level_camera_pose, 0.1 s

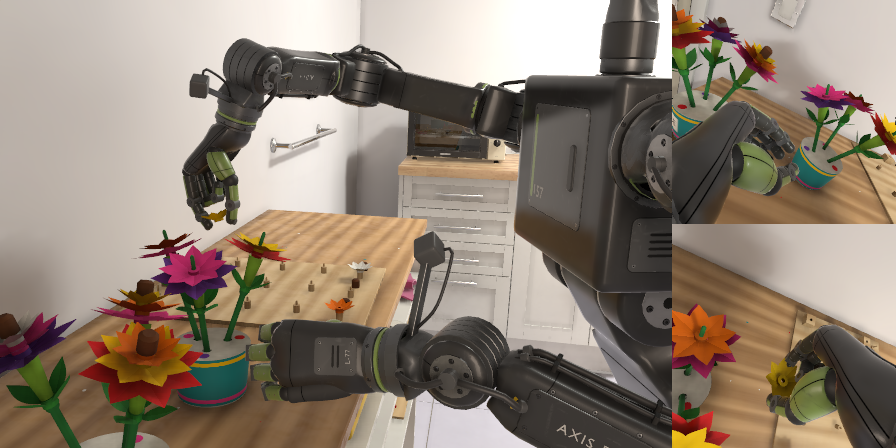R -169 210 906, 23 96 -19, -85 29 43, 15, tips 15 26 125, 15 69 126, 6 43 73, -10 41 64, -22 39 58. L -52 289 643, -36 40 84, 93 16 32, 11, tips 15 -34 124, 21 -60 125, 4 -60 125, -12 -60 122, -28 -62 109. Base. Camera 419, 0 23 97, 100 -1 0
R458552476523596481415529543015t500500500i500500500m500500500r500500500l500500500 L487572411464540584593516532011t500500500i500500500m500500500r500500500l500500500 B500500500

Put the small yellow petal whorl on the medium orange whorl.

R449548466527594481410532530014t500501500i500498500
